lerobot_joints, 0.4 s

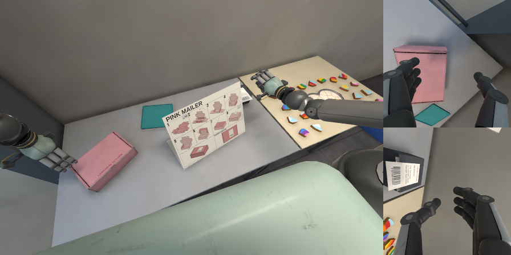R joints 79 88 -120 99 24 -7 64, 616 -534 238, 96 5 -29, 25 38 89, 25, tips 0 -22 145, 23 21 147, 0 21 147, -23 21 147. L joints 109 65 -123 105 -70 -4 -16, 502 421 179, 10 8 -99, 81 57 13, 110, tips 0 65 145, 23 -62 147, 0 -62 147, -23 -63 147. Torso joints 800. Base. Head -17 56. Camera 121 -22 734, 53 -16 -83, -30 -96 0
{"right_j1.pos": 79.1, "right_j2.pos": 88.2, "right_j3.pos": -120.1, "right_j4.pos": 99.3, "right_j5.pos": 24.4, "right_j6.pos": -7.1, "right_j7.pos": 64.1, "right_grip.pos": 20, "right_thumb_x.pos": 0.0, "right_thumb_y.pos": -21.9, "right_thumb_z.pos": 144.8, "right_index_x.pos": 23.0, "right_index_y.pos": 20.9, "right_index_z.pos": 146.8, "right_middle_x.pos": 0.0, "right_middle_y.pos": 21.0, "right_middle_z.pos": 146.8, "right_ring_x.pos": -23.0, "right_ring_y.pos": 21.1, "right_ring_z.pos": 146.8, "left_j1.pos": 108.6, "left_j2.pos": 64.7, "left_j3.pos": -123.5, "left_j4.pos": 104.9, "left_j5.pos": -70.2, "left_j6.pos": -4.0, "left_j7.pos": -16.3, "left_grip.pos": 87, "left_thumb_x.pos": 0.0, "left_thumb_y.pos": 65.0, "left_thumb_z.pos": 144.7, "left_index_x.pos": 23.0, "left_index_y.pos": -62.3, "left_index_z.pos": 147.1, "left_middle_x.pos": 0.0, "left_middle_y.pos": -62.4, "left_middle_z.pos": 147.1, "left_ring_x.pos": -23.0, "left_ring_y.pos": -62.6, "left_ring_z.pos": 147.2, "t1.pos": 799.7, "forward.pos": 0.0, "left.pos": 0.0, "turn_left.pos": 0.0, "pan.pos": -17.2, "tilt.pos": 56.3}

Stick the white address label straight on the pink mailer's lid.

{"right_j1.pos": 58.7, "right_j2.pos": 76.5, "right_j3.pos": -124.5, "right_j4.pos": 85.2, "right_j5.pos": 59.7, "right_j6.pos": -5.3, "right_j7.pos": 80.3, "right_grip.pos": 20, "right_thumb_x.pos": 0.0, "right_thumb_y.pos": -22.7, "right_thumb_z.pos": 144.8, "right_index_x.pos": 23.0, "right_index_y.pos": 21.5, "right_index_z.pos": 146.4, "right_middle_x.pos": 0.0, "right_middle_y.pos": 21.4, "right_middle_z.pos": 146.5, "right_ring_x.pos": -23.0, "right_ring_y.pos": 21.4, "right_ring_z.pos": 146.5, "left_j1.pos": 108.6, "left_j2.pos": 64.7, "left_j3.pos": -123.4, "left_j4.pos": 105.0, "left_j5.pos": -70.2, "left_j6.pos": -3.9, "left_j7.pos": -16.3, "left_grip.pos": 87, "left_thumb_x.pos": 0.0, "left_thumb_y.pos": 64.6, "left_thumb_z.pos": 144.8, "left_index_x.pos": 23.0, "left_index_y.pos": -62.7, "left_index_z.pos": 147.0, "left_middle_x.pos": 0.0, "left_middle_y.pos": -62.7, "left_middle_z.pos": 147.0, "left_ring_x.pos": -23.0, "left_ring_y.pos": -62.9, "left_ring_z.pos": 147.1, "t1.pos": 799.2, "forward.pos": 0.0, "left.pos": -0.1, "turn_left.pos": 0.0, "pan.pos": -17.1, "tilt.pos": 56.4}
